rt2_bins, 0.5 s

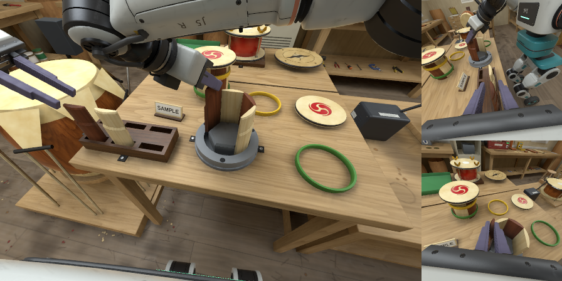R 517 37 191, 63 -44 -64, -58 -82 -1, 13. L 438 389 183, -8 -81 -58, -100 10 0, 38. Base. Head 6 49. Camera 147 8 403, 65 6 -76, 10 -100 0

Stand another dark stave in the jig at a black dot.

0 127 127 108 128 129 128 255 128 128 128 128 128 128 180 128 128 128 128 128
